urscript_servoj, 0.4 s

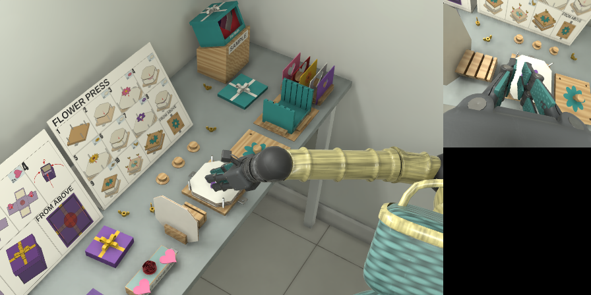R joints 69 48 113 124 49 71 47, 750 -83 914, 64 32 -70, 44 -90 0, 14. Torso joints 541. Base. Camera -182 441 2143, 60 -35 -72, -50 -87 0
servoj([1.2071, 0.8461, 1.9698, 2.1624, 0.8639, 1.2372, 0.8262])
rq_move(224)
set_torso([0.541])
set_base([0.000, 0.000, 0.0000])

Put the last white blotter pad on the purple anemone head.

servoj([1.2394, 0.7888, 1.9576, 2.3098, 0.8601, 1.3945, 0.9738])
set_base([0.000, 0.000, -0.0002])
